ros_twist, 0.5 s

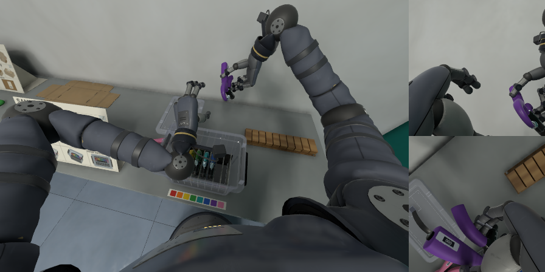R 569 -221 319, 26 79 -55, 3 -58 -81, 52, tips 15 13 124, 24 79 125, 7 80 125, -10 42 56, -22 41 51. L 463 -99 334, 73 -58 -36, -54 -16 -83, 75, tips 15 -2 124, 24 -92 125, 6 -92 125, -10 -40 66, -21 -39 60. Base. Camera 121 -18 620, 57 -14 -81, -24 -97 0

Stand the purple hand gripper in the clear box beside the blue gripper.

right_twist: {linear: {x: -0.028, y: 0.063, z: 0.051}, angular: {x: 0.18, y: 0.02, z: -0.21}}
right_gripper: {position: 0.037}
right_thumb: {thumb_x: 0.000, thumb_y: 0.000, thumb_z: 0.000}
right_index: {index_x: 0.000, index_y: 0.000, index_z: 0.000}
right_middle: {middle_x: 0.000, middle_y: 0.000, middle_z: 0.000}
right_ring: {ring_x: 0.000, ring_y: 0.000, ring_z: 0.000}
right_little: {little_x: 0.000, little_y: 0.000, little_z: 0.000}
left_twist: {linear: {x: -0.021, y: -0.019, z: 0.033}, angular: {x: -0.20, y: -0.22, z: 0.02}}
left_gripper: {position: 0.076}
left_thumb: {thumb_x: 0.000, thumb_y: 0.000, thumb_z: 0.000}
left_index: {index_x: 0.000, index_y: 0.000, index_z: 0.000}
left_middle: {middle_x: 0.000, middle_y: 0.000, middle_z: 0.000}
left_ring: {ring_x: 0.000, ring_y: 0.000, ring_z: 0.000}
left_little: {little_x: 0.000, little_y: 0.000, little_z: 0.000}
cmd_vel: {linear: {x: 0.000, y: 0.000}, angular: {z: 0.000}}
